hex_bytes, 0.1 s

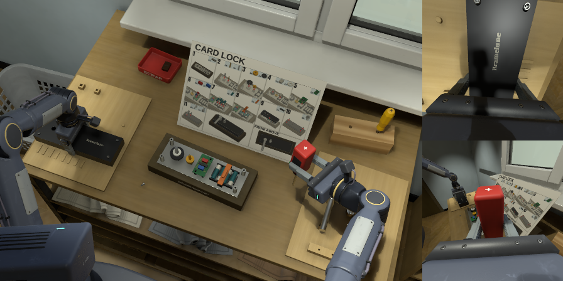R 239 1131 578, -63 31 71, 74 -1 67, 42. L -415 1384 784, 0 100 0, -34 0 -94, 92. Base. Camera 1413, 1 87 49, 100 -1 0

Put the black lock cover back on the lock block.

800800800800800800B5A80580476D800800800418800800800
